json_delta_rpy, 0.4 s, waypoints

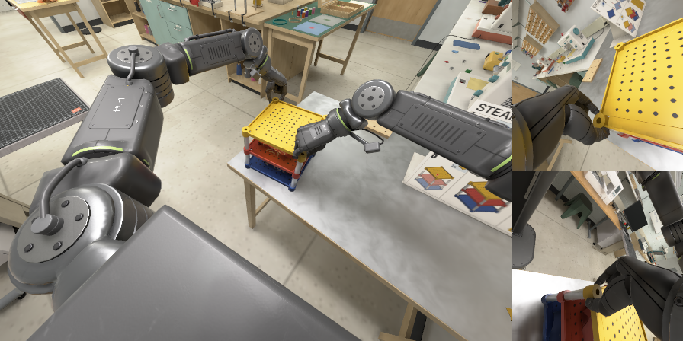R 457 104 183, 18 18 -97, -71 71 0, 11, tips 12 23 104, 13 55 105, 5 38 52, -8 36 47, -19 36 43. L 649 290 183, 0 1 -100, -70 71 1, 11, tips 12 -23 104, 13 -55 105, 6 -38 53, -9 -36 47, -19 -35 43. Base. Head 32 54. Camera 117 40 561, 49 31 -81, 53 -85 0

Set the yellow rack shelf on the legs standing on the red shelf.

{"right": {"position": {"x": -0.4, "y": 0.3, "z": -4.7}, "grip": 0.00, "thumb": {"thumb_x": 0.9, "thumb_y": 10.0, "thumb_z": -2.0}, "index": {"index_x": 1.3, "index_y": -9.4, "index_z": -2.7}, "middle": {"middle_x": 0.0, "middle_y": 0.0, "middle_z": -0.1}, "ring": {"ring_x": 0.0, "ring_y": 0.1, "ring_z": -0.3}, "little": {"little_x": 0.4, "little_y": -0.7, "little_z": 0.7}}, "left": {"position": {"x": -0.4, "y": 0.0, "z": -4.4}, "grip": 0.00, "thumb": {"thumb_x": 1.1, "thumb_y": -10.2, "thumb_z": -2.8}, "index": {"index_x": 1.5, "index_y": 9.2, "index_z": -2.4}, "middle": {"middle_x": 0.0, "middle_y": 0.0, "middle_z": -0.1}, "ring": {"ring_x": -0.4, "ring_y": -0.4, "ring_z": 0.7}, "little": {"little_x": 0.3, "little_y": 0.0, "little_z": 0.6}}, "base": {"forward": 0.1, "left": -0.1, "turn_left": 0.0}}
